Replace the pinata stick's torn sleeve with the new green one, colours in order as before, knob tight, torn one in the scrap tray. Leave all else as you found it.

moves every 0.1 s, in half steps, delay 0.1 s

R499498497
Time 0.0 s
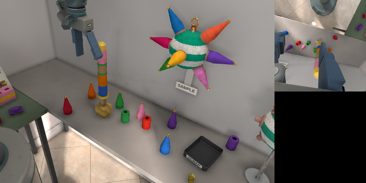C535 R449598443499600499420500560090e411491366

B502496501
B507486502
B514472505
B521460507
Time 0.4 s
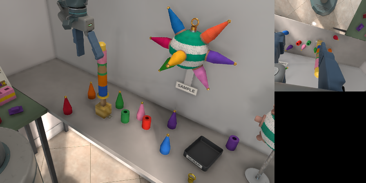C535 R452598442500600499420500559090e413491366

B525451508
B527447509
B527447509
B525452508
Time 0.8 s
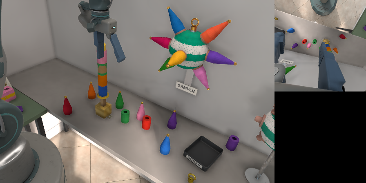C535 R473598440499600499418500558090e433491363

B521460507
B514472505
B507486502
hold
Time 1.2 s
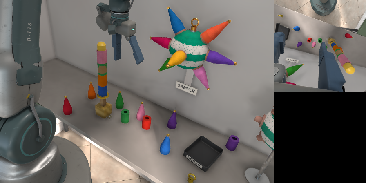C535 R488598438499600499417499556090e451491361

hold
hold
hold
hold
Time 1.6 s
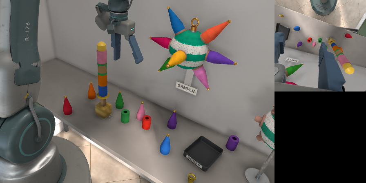C535 R487598439499600499417500556090e452491361

hold
hold
R497488501501510498500
R496480505503524499500
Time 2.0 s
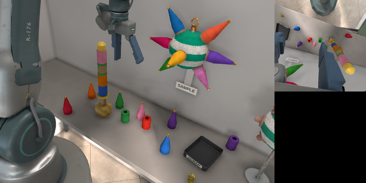C535 R487598439499600499418500557090e452491361

R492470514503540499500
R489466521500554500500
R485466531500560500500
R483470534500564500500
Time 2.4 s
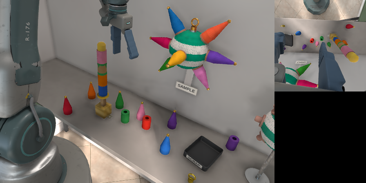C535 R486592442500600500439500579090e451491361

R483472536502564501500
R482474538502564501500
R482476538502564501500
R483478541502566501500
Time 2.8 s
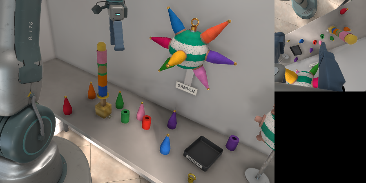C535 R482587451500600500481500598090e451492365

R481480540502566501500
R482482542500564500464
R480486542500564500500
R482490542502564501500
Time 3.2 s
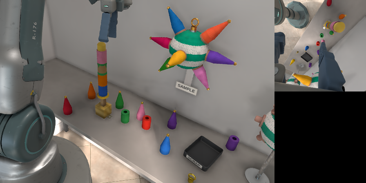C535 R478583460500600499528501596090e451494370

R482494542502566501500
R482498542502566501500
R482508542502564501500
R483514541502564501500
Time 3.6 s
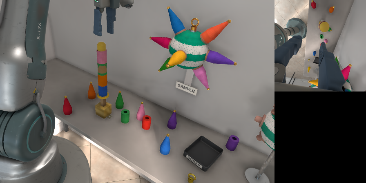C535 R475583470500600500568500573054e451498378

R483520536502564501500
R486524529502560501500
R490526518502548501500
R496522509502536501500
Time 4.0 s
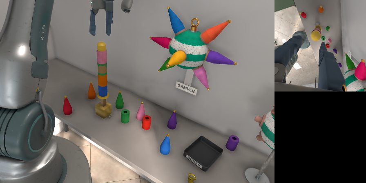C535 R471588477500600500593500537054e451502385

R500516500500520500500
R501510498
R499504497
hold
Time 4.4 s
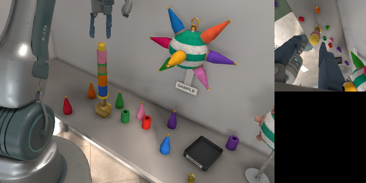C535 R471592478500600500597500525054e451503387

hold
hold
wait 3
R503494493
hold
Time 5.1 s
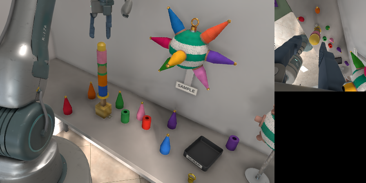C535 R471592478500600500597500525054e451503387

hold
hold
R499510497500504500500
R500522496500510500500
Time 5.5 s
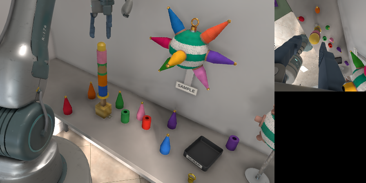C535 R471591478500600500597500525054e451503387

R500534496500512500500
R502538496502510501500
R499538497
R497532497
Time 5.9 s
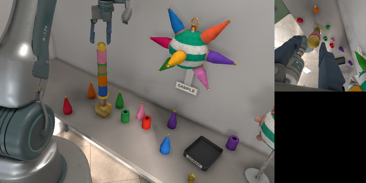C535 R471599478500600500598500518054e451504388

R495522496
R495514496
R498506495
hold
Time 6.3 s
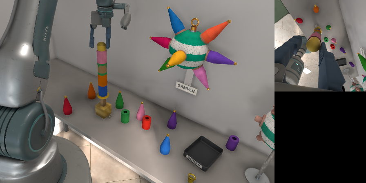C535 R470604478500600500598500518054e451505389

hold
R501496498500500500476
hold
hold
hold
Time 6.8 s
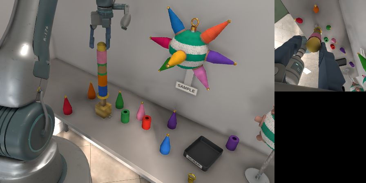C535 R470604478500600500598500518054e451505390

hold
hold
hold
hold
R500498500500482500500
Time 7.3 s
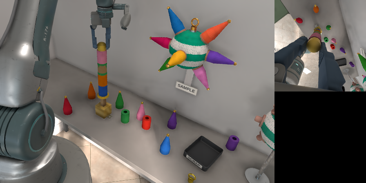C535 R470604478500600500598500518038e451505390

R499498502500460500500
R495498507500430500500
R492498510500408500500
R487498510500392500500
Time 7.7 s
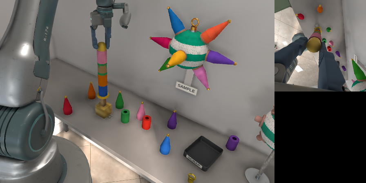C535 R470604479500600500590500544038e451506391

R486498507498386499500
R483498504498384499500
R483498499498384499500
R482498497498384499500
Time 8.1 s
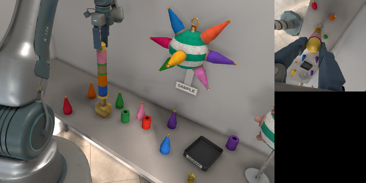C535 R467604481500600500532500595038e450507392

R482498492498382499500
R483498489499382497500
R485498485499384497500
R488498482499384497500
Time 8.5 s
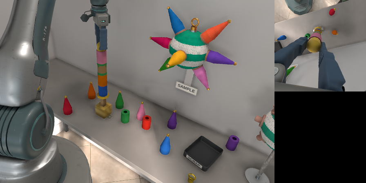C535 R463604481500600501450499587038e449506391

R491498481499384497500
R496498479499382497500
R499498478499382497500
R503498477499384497500
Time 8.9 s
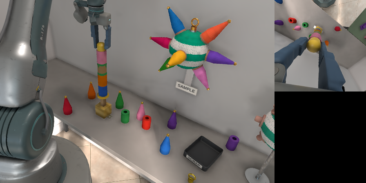C535 R460604478499600500402499521038e448504389

R507498479500384496500
R510498481500384496500
R514498482500384496500
R517498485502382496500
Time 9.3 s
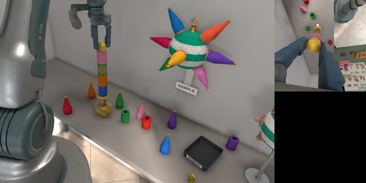C535 R461604474499600500419499442038e448502386

R520498489502382496500
R520498493502384496500
R521498496502384496500
R520498500502384496500
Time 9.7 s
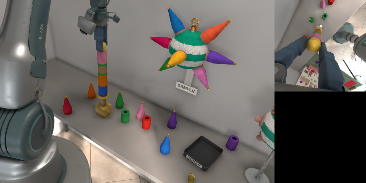C535 R465604472499600499489499401038e449502385

R518498503503384497500
R517498507501388498500
R513498510501396498500
R510498508503418499500
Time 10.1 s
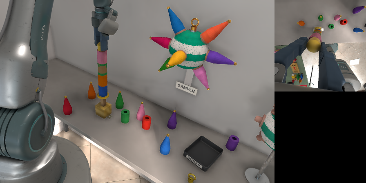C535 R468604473500600499566500425038e450503386

R505498504503442499511
R502498501503470499500
R501498498
hold
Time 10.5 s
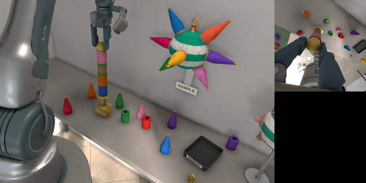C535 R470604475500600500592500461048e451504388

R502496496500504500500
R504496491500520500500
R504496486500540500500
R497496481502568501500
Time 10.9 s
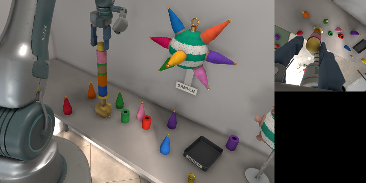C535 R470604474500600500590500457050e451503387

R488498482502592501500
R483498484502610501500
R479498487499616502500
R478496491499618502500
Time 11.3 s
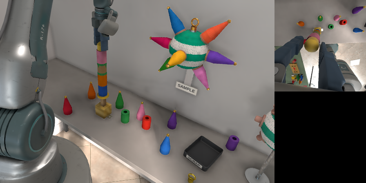C535 R468604472500600500549500413050e450501385

R478498495499618502500
R478498501502618501500
R478498506502618501500
R481496509501618503500
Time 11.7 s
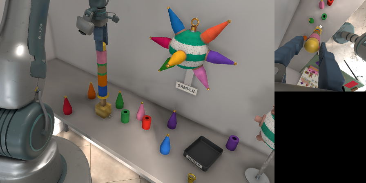C535 R463604471500600500467500406050e448501384

R484496513501618503500
R489496517502620501500
R491498520502620501500
R498498521501618503500
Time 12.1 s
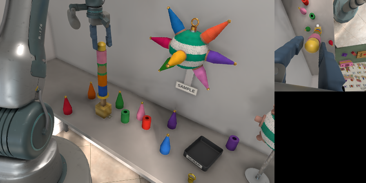C535 R460604474500600500407500463050e447502387

R505498519501618503500
R509496519502618501500
R513498516502618501500
R516496513502618501500
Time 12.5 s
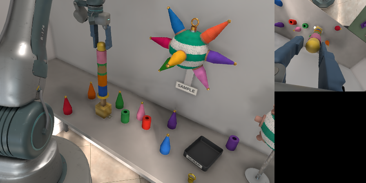C535 R460604479500600500411500545050e447505390

R519496510502618501500
R521496507502618501500
R523498501500618500500
R524498495500618500500
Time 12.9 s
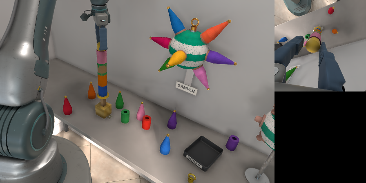C535 R464604482500600500475500597050e449507393

R524498490502618501500
R521496485502618501500
R520496483502618501500
R515496480500614500500
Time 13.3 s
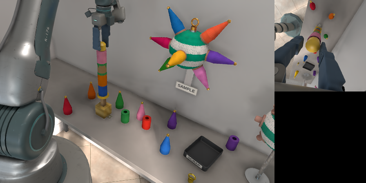C535 R469604481500600500556500583050e451507392

R511498479500606500500
R503498482500582500500
R495498485500558500481
R493496491500530500500
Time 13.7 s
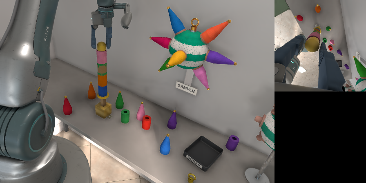C535 R471604478500600500597500523050e452505390

R498496495500510500500
hold
hold
hold
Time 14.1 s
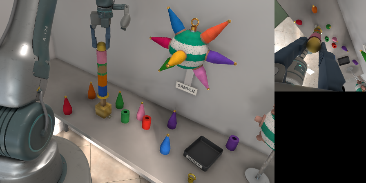C535 R470604477500600500600500510039e451505389

hold
R500496496500500500490
hold
hold
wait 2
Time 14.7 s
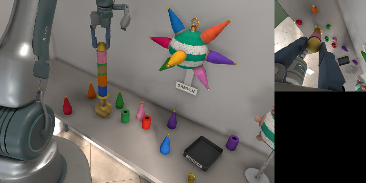C535 R470604477500600500600500510038e451505389

hold
R500496500500482500500
R498496504500458500500
R497496507500430500500
R493496510500406500500
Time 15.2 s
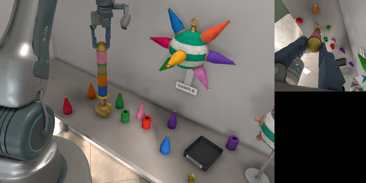C535 R470604478500600500597500523038e451505390

R489496511498392499500
R487496510498384499500
R485496505498382499500
R482496501498382499500
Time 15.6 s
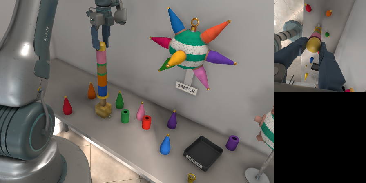C535 R468604481500600500556500583038e451506392

R480496496498382499500
R481496494498382499500
R483496489498382499500
R484496487498382499500
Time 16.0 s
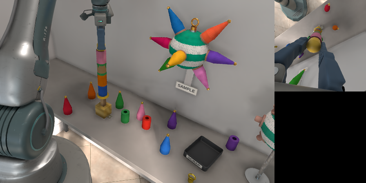C535 R464604481500600501475499597038e449506392

R487496484499382497500
R491498481499382497500
R494496478499382497500
R499498478499380497500
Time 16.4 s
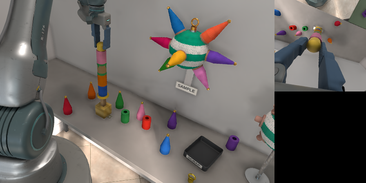C535 R461604479499600501411499545038e448504390

R503498477499380497500
R505498478500382496500
R509498480500382496500
R514498482500382496500
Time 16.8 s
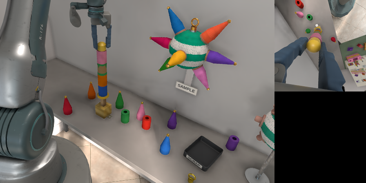C535 R461604475499600500407499463038e448503387

R517496485500382496500
R519496486502382496500
R521496491502382496500
R521496496502382496500
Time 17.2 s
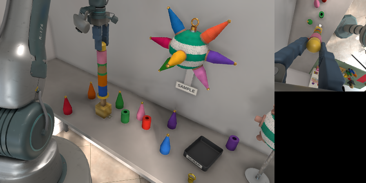C535 R463604472499600499467499406038e449502385

R521496502502382496500
R518496503502382496500
R517496507503386499500
R514496508503394499500
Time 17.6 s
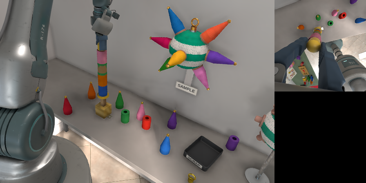C535 R468603473499600499549499413038e450502386

R510496508503416499500
R505496504503442499512
R502496501503470499500
hold
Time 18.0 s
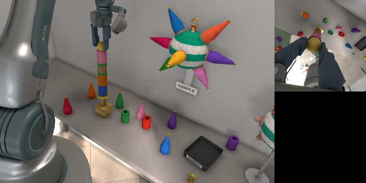C535 R470603475500600499590500457038e451503387

hold
R502498496500504500500
R504498491500520500500
R504498486500540500500
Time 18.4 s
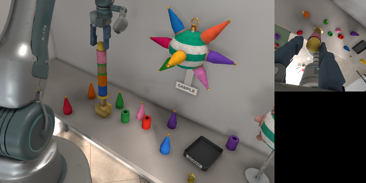C535 R470603475500600500592500461050e451503387

R497496481502570501500
R491498481502594501500
R483498484501608503500
R479498487499614502500
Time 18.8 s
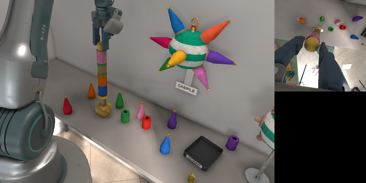C535 R469603472500600500565500424050e450502385

R477496493499618502500
R476496496500620500500
R476498501502620501500
R479498504501618503500
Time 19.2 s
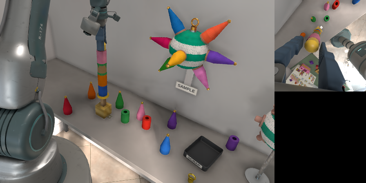C535 R465603471500600500487500401050e448501384

R484498508501618503500
R486498513501618503500
R488496519502618501500
R491496520502618501500
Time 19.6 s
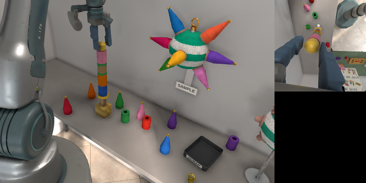C535 R461604473500600500417500444050e447502386

R498498521502618501500
R503498519501618503500
R507496518501620503500
R513496516502620501500
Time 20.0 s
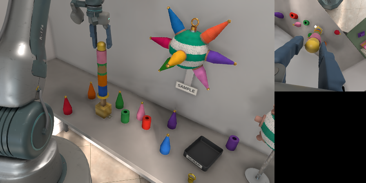C535 R460603478500600500403500525050e447504389

R518496514502618501500
R519498510502618501500
R522498505502618501500
R523498501500618500500
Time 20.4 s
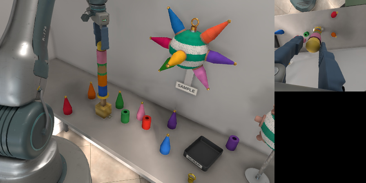C535 R463603482500600500456500590050e449507392

R523496497500618500500
R525496493502618501500
R523496486502618501500
R519496480502618501500
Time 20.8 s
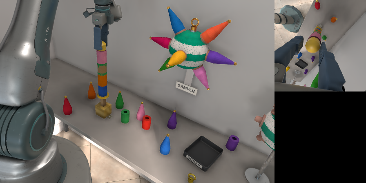C535 R467604482500600500538500592050e451507393

R514498478500614500500
R509498478500606500500
R503498482500584500500
R497496486500558500480
